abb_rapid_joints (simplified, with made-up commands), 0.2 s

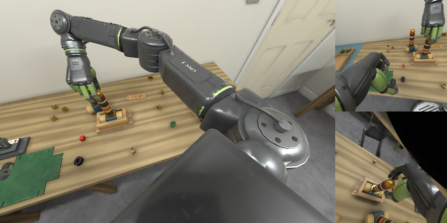R joints 94 9 -86 41 124 -111 -110, 516 -71 204, -1 0 -100, -87 50 1, 42, tips 15 19 124, 24 75 125, 6 75 125, -10 40 66, -22 39 60. L joints 92 73 -77 136 74 -65 76, 403 174 236, 0 -39 -92, -100 1 -1, 29, tips 16 -16 107, 16 -77 108, 6 -44 74, -10 -40 66, -21 -39 59. Torso joints 391. Base. Head -41 53. Camera 78 -48 551, 45 -40 -80, -66 -75 0
T_ROB_R: MoveAbsJ [93.8,8.8,-86.3,40.8,124.0,-111.4,-109.6], v10, fine, tool0;
T_ROB_R: g_MoveTo 41.8;
T_ROB_R: Set_thumb [14.6,18.5,123.9];
T_ROB_R: Set_index [24.2,75.3,125.3];
T_ROB_R: Set_middle [6.4,75.3,125.3];
T_ROB_R: Set_ring [-9.9,40.2,66.2];
T_ROB_R: Set_little [-21.7,39.1,59.7];
T_ROB_L: MoveAbsJ [92.1,72.6,-77.5,136.1,74.1,-65.3,75.6], v10, fine, tool0;
T_ROB_L: g_MoveTo 29.4;
T_ROB_L: Set_thumb [15.9,-16.2,106.8];
T_ROB_L: Set_index [16.1,-77.5,107.8];
T_ROB_L: Set_middle [6.3,-43.8,73.7];
T_ROB_L: Set_ring [-9.6,-40.0,65.6];
T_ROB_L: Set_little [-21.0,-39.2,59.4];
Set_torso [391.1];
Set_base [0.0,0.0,0.0];
Set_head [-41.5,53.4];

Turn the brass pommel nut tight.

T_ROB_R: MoveAbsJ [93.8,8.8,-86.3,40.8,123.9,-111.4,-109.6], v10, fine, tool0;
T_ROB_R: g_MoveTo 33.4;
T_ROB_R: Set_thumb [14.6,22.5,123.9];
T_ROB_R: Set_index [24.2,70.3,125.2];
T_ROB_R: Set_middle [6.4,70.3,125.3];
T_ROB_R: Set_ring [-10.0,40.2,66.3];
T_ROB_R: Set_little [-21.3,38.8,59.5];
T_ROB_L: MoveAbsJ [92.1,72.6,-77.5,136.1,74.2,-65.2,75.6], v10, fine, tool0;
T_ROB_L: g_MoveTo 29.5;
T_ROB_L: Set_thumb [15.1,-16.1,107.4];
T_ROB_L: Set_index [16.2,-78.2,107.7];
T_ROB_L: Set_middle [6.4,-43.8,73.8];
T_ROB_L: Set_ring [-10.4,-39.8,66.2];
T_ROB_L: Set_little [-20.7,-39.1,59.5];
Set_base [0.0,0.2,0.0];
